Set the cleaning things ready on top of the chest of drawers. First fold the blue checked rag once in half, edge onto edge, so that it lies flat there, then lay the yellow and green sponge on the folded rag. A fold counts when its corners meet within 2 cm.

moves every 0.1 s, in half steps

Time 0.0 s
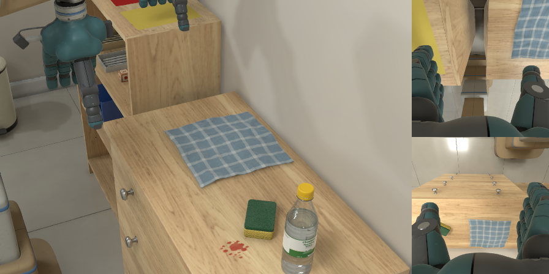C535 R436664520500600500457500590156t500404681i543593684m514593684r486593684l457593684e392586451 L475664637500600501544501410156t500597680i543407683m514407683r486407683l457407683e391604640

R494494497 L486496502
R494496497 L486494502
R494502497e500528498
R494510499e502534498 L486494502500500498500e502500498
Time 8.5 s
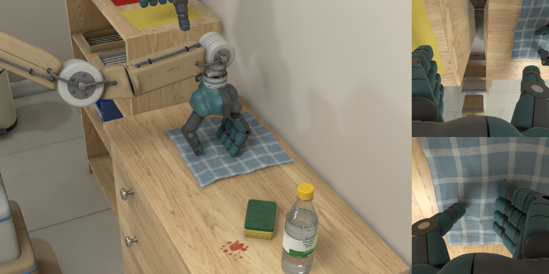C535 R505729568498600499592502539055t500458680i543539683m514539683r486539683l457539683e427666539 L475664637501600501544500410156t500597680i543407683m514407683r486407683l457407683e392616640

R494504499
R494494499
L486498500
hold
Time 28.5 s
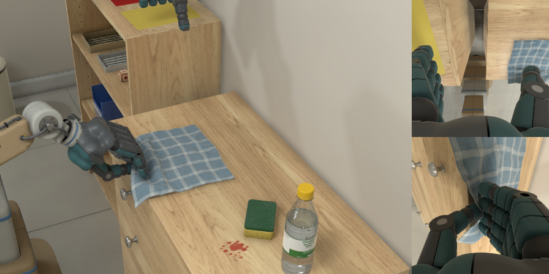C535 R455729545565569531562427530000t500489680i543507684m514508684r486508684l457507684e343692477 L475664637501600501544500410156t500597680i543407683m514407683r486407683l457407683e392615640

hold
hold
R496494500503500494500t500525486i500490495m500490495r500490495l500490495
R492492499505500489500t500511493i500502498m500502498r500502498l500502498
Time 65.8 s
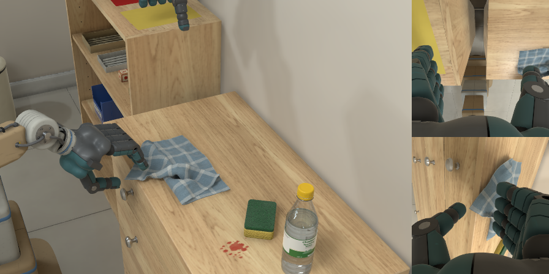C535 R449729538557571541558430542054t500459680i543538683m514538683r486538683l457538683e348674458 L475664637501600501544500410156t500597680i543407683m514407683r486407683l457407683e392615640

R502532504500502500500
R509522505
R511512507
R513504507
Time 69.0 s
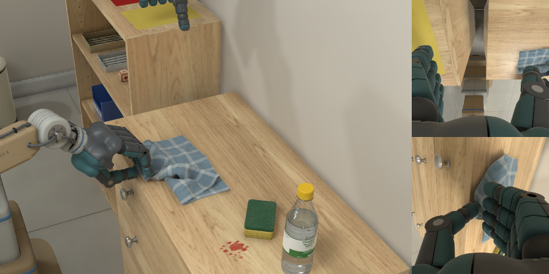C535 R456728540558570542557429541005t500484680i543515683m514515683r486515683l457515683e352678462 L475664637501600501544500410156t500597680i543407683m514407683r486407683l457407683e392614640

R498496500t500505500i500496500m500496500r500496500l500496500
R500490502t500505500i500496500m500496500r500496500l500496500
R500484502t500505500i500496500m500496500r500496500l500496500
R498486502t500505500i500496501m500496501r500496501l500496501
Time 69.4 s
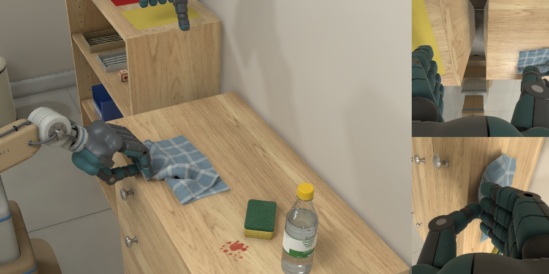C535 R456726541558570542557429541000t500488681i543510683m514510683r486510683l457510683e353677461 L475664637501600501544500410156t500597680i543407683m514407683r486407683l457407683e392614640

Rt500505500i500496501m500496501r500496501l500496501
Ri500495500m500495500r500495500l500495500
Rt500502499i500497499m500497499r500497499l500497499
R498496502498500502500t500513494i500494497m500494497r500494497l500494497
R507488505493498509500t500522489i500490496m500490496r500490496l500490496
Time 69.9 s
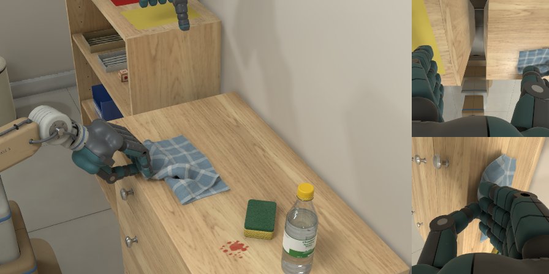C535 R456726541556572541558430542000t500488681i543508684m514508684r486508684l457508684e354677461 L475664637501600501544500410156t500597680i543407683m514407683r486407683l457407683e392614640

R513480511488498515500t500528484i500487494m500487494r500487494l500487494
R520474514484498522500
R522472516481498526500t500527485
R524470513479498527500
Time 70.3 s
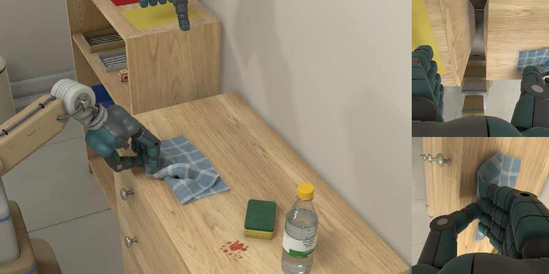C535 R461721543543585532568447550000t500490681i543507684m514507684r486507684l457507684e370678465 L475664637501600501544500410156t500597680i543407683m514407683r486407683l457407683e392614640

R524470513479498527500
R530468513479498527500
R534466514481498526500
R538468514481496524500
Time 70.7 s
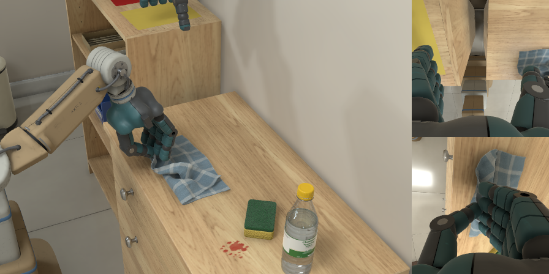C535 R468715545525595519576469558000t500490681i543507684m514507684r486507684l457507684e391681479 L475664637501600501544500410156t500597680i543407683m514407683r486407683l457407683e392615640

R536470512482496522500
R529476509486498518500
R519480506489498511500
R508488503492498505500
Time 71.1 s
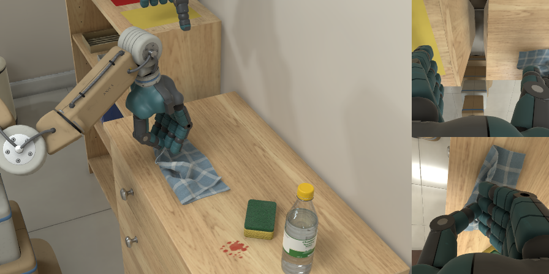C535 R474711547513599511577483561000t500490680i543507684m514507684r486507684l457507684e405680493 L476664637501600501544500410156t500597680i543407683m514407683r486407683l457407683e392615640

R500494502
hold
hold
hold
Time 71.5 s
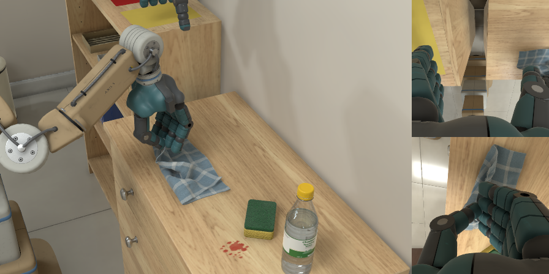C535 R474711547512599509577485562000t500490680i543507684m514507684r486507684l457507684e406680495 L475664637501600501544500410156t500597680i543407683m514407683r486407683l457407683e392615640

R513500509498490502500
R528504517495480507500
R537506526493474507500
R536506530492470505500
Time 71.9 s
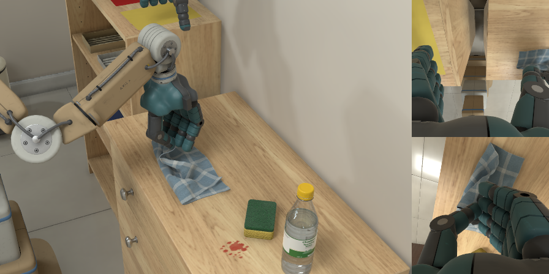C535 R481713551506600507567490574000t500490680i543507684m514507684r486507684l457507684e411680504 L475664637501600501544500410156t500597680i543407683m514407683r486407683l457407683e392615640

R528506535492470505500
R521504540492470503500l500489495
R511504545494470501500
R505504548498472500500
